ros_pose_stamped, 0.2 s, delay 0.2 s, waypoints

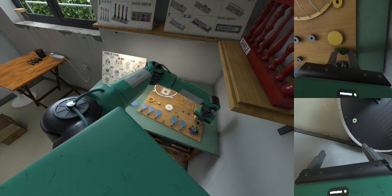R -81 -305 435, 0 1 -100, 64 77 1, 110. L 615 61 805, -1 -1 -100, 0 -100 1, 31. Base. Head 46 49. Camera 107 56 1471, 46 47 -75, 72 -70 0
right_pose: {position: {x: -0.0808, y: -0.3055, z: 0.4349}, orientation: {x: -0.338, y: -0.941, z: -0.006, w: 0.002}}
right_gripper: {position: 0.1100}
left_pose: {position: {x: 0.6147, y: 0.0615, z: 0.8054}, orientation: {x: 1.000, y: 0.002, z: -0.004, w: 0.003}}
left_gripper: {position: 0.0309}
base: {forward: 0.0000, left: 0.0000, turn_left: 0.000}
head: {pan: 0.801, tilt: 0.848}

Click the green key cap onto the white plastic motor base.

right_pose: {position: {x: -0.0810, y: -0.3057, z: 0.4350}, orientation: {x: -0.338, y: -0.941, z: -0.006, w: 0.002}}
left_pose: {position: {x: 0.6153, y: 0.0616, z: 0.8028}, orientation: {x: 1.000, y: 0.002, z: -0.003, w: 0.003}}
left_gripper: {position: 0.0300}
base: {forward: 0.0001, left: -0.0002, turn_left: 0.000}
head: {pan: 0.799, tilt: 0.849}
